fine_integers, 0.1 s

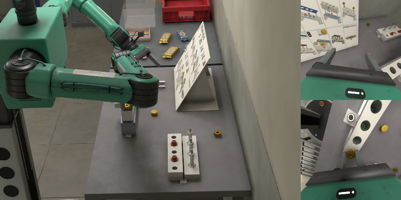R 378 74 135, 0 0 -100, 81 59 0, 28. L 482 349 159, 69 -40 -60, -50 -86 0, 96. Base. Camera 558 -1699 1195, -4 86 -51, 100 2 -5
37791,7358,13471,14229,27996,48,2767,48188,34934,15894,25288,-6770,12589,9576,0,0,0

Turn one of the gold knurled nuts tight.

37822,7370,13401,14230,27999,28,4267,48204,34932,15878,25287,-6765,12579,9576,-10,6,-3
